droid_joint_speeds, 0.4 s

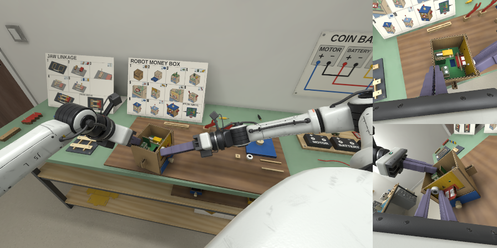R joints 43 80 -80 107 12 22 -76, 479 -234 108, 59 74 -32, 30 -57 -77, 23. L joints 76 -2 -80 61 -108 57 0, 581 -173 121, 28 -50 -82, -88 -47 -1, 3. Torso joints 380. Base. Head -39 40. Camera 136 -53 558, 60 -48 -64, -63 -78 0

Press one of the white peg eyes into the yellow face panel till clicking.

[-0.05, 0.05, 0.02, 0.03, 0.05, 0.02, -0.06, 1.00, 0.00, 0.00, 0.01, -0.03, 0.02, 0.00, -0.04, 1.00, 0.000, 0.000, 0.000, 0.000, 0.00, 0.00]
